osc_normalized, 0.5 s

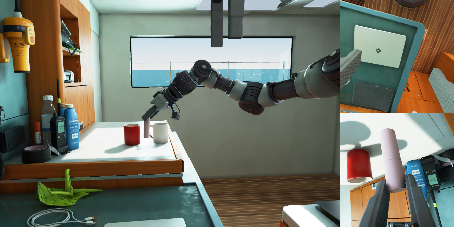R 599 -648 1091, 66 -40 -63, 51 86 -2, 24. L 443 -52 1324, 0 0 -100, 0 100 0, 104. Camera 580 430 1248, -8 -99 -13, -100 8 -1

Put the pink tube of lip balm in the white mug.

[-0.230, -0.697, 0.199, -0.031, -0.048, -0.363, 0.99, 0.000, 0.000, 0.000, 0.000, 0.000, 0.000, -1.00]
